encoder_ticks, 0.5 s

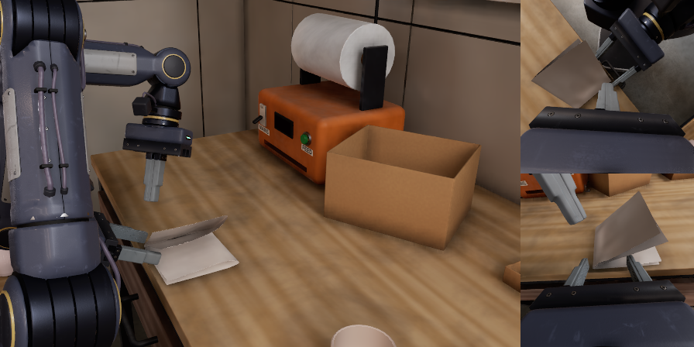R joints -53 43 0 134 -78 78 -18, 355 -133 900, 64 -62 -46, -69 -72 1, 70. L joints -41 56 -1 57 4 98 46, 399 -127 980, -42 -1 -91, -3 100 0, 0. Torso joints 444. Camera -334 -585 1383, 87 30 -40, 33 -94 0
1445,2536,2044,3573,1162,2935,1842,70,1581,2687,2037,2697,2088,3160,2569,0,444

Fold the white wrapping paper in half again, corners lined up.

1451,2543,2039,3560,1151,2933,1839,30,1581,2687,2037,2697,2088,3160,2569,0,444
